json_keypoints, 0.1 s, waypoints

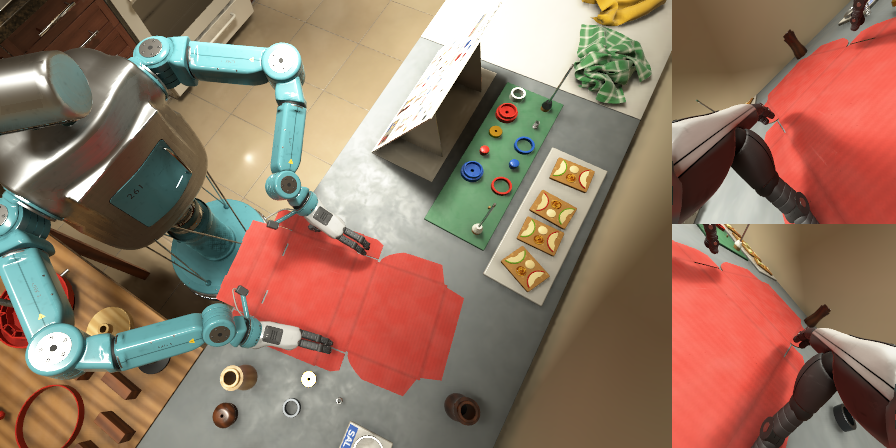R 667 -128 12, 18 6 -98, 93 31 19, 96, tips 13 -36 106, 21 130 107, 4 130 108. L 619 135 12, 19 0 -98, -98 -4 -19, 96, tips 15 36 106, 21 -130 107, 4 -130 108. Base. Camera 863 -93 984, -26 25 -93, 85 52 -10
{"right": {"points": [645.5, -134.8, 129.6, 613.0, -145.9, 0.8, 720.9, -109.4, 22.7], "thumb": [13.2, -36.4, 106.1], "index": [21.1, 129.9, 106.9], "middle": [3.9, 130.3, 108.0]}, "left": {"points": [595.7, 134.5, 130.1, 561.8, 132.5, 1.2, 675.5, 137.6, 23.4], "thumb": [15.1, 36.5, 106.2], "index": [21.1, -129.6, 106.9], "middle": [4.0, -130.1, 108.0]}, "base": [0.0, 0.0, 0.000]}

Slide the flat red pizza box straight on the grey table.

{"right": {"points": [584.8, -136.6, 126.5, 552.7, -143.2, -2.6, 664.1, -121.0, 20.5], "thumb": [18.2, -35.4, 107.1], "index": [21.1, 129.4, 107.5], "middle": [3.9, 130.7, 107.7]}, "left": {"points": [568.4, 137.3, 127.7, 536.0, 140.0, -1.5, 649.2, 131.0, 22.0], "thumb": [15.3, 36.1, 107.0], "index": [21.0, -129.4, 106.9], "middle": [4.1, -129.5, 108.3]}, "base": [0.2, -0.4, 0.001]}
